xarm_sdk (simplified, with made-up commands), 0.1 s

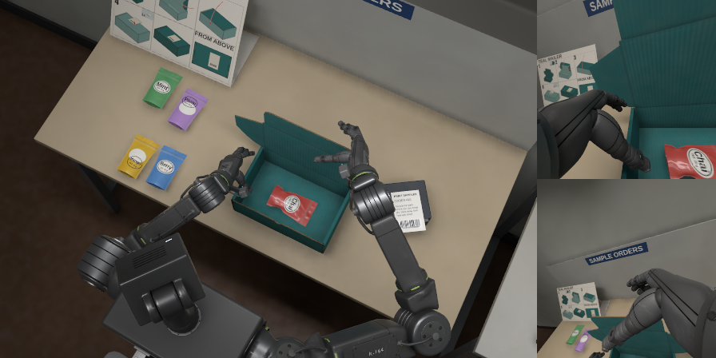R 540 -61 476, 5 86 -51, 100 -8 -4, 81, tips 13 -10 103, 18 89 104, 3 90 105, -11 90 102, -24 88 86. L 492 135 150, 31 -36 -88, -87 -49 -11, 81, tips 12 10 103, 20 -89 104, 5 -89 105, -8 -34 55, -18 -33 50. Base. Camera -37 -278 1927, 28 19 -94, 50 -87 -3
right.set_servo_cartesian([540.2, -61.2, 476.1, -175.8, -59.0, 81.5])
right.set_gripper_position(850)
right.move_thumb(12.5, -10.3, 103.3)
right.move_index(17.8, 89.0, 104.3)
right.move_middle(3.3, 89.6, 105.3)
right.move_ring(-10.6, 89.9, 102.2)
right.move_little(-23.6, 87.9, 85.8)
left.set_servo_cartesian([492.1, 135.0, 149.8, -173.1, -27.9, -64.0])
left.set_gripper_position(850)
left.move_thumb(12.2, 10.1, 103.0)
left.move_index(20.1, -89.0, 104.2)
left.move_middle(5.2, -89.2, 105.4)
left.move_ring(-8.1, -34.1, 55.4)
left.move_little(-18.0, -32.9, 50.1)
base.move(0.0, 0.0, 0.0)

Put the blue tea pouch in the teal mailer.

right.set_servo_cartesian([540.3, -61.3, 476.1, -175.8, -59.0, 81.5])
left.set_servo_cartesian([483.3, 190.1, 148.9, -171.9, -30.3, -52.1])
left.move_thumb(12.3, 9.9, 103.2)
left.move_middle(5.1, -89.3, 105.3)
left.move_ring(-8.1, -34.0, 55.1)
left.move_little(-17.8, -32.9, 50.2)
base.move(0.0, -0.1, 0.0)
